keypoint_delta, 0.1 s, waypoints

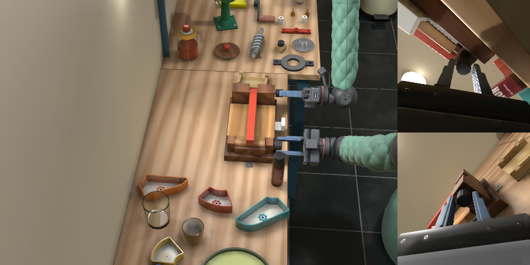R 238 1328 1471, -99 0 11, 8 66 75, 34. L 213 1364 1258, -99 0 11, -10 46 -88, 35. Base. Camera 1420, -3 72 70, 100 4 0

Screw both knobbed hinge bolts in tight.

R499500500499542488502459513 L500500501504528534496473465 B500500500
